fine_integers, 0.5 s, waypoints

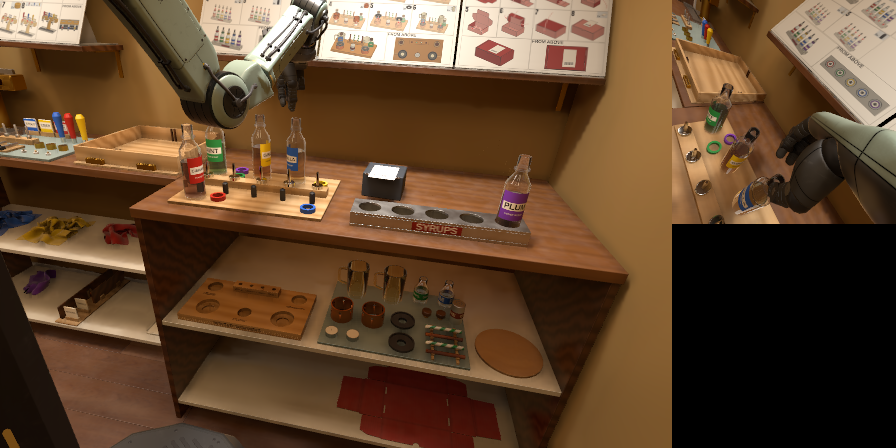R 648 241 257, 2 3 -100, 46 89 4, 39, tips 20 27 148, 31 85 150, 8 85 150, -13 48 80. Base. Camera -76 -617 439, 66 60 -45, 69 -72 4
64758,24065,25696,7454,30369,589,3865,1953,2723,14828,3118,8479,14993,814,8516,14970,-1331,4807,7974,0,0,0

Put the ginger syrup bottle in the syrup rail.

61741,33465,24214,3528,31162,639,3867,1965,2751,14831,3115,8431,14991,811,8468,14966,-1333,4806,7983,16,0,0
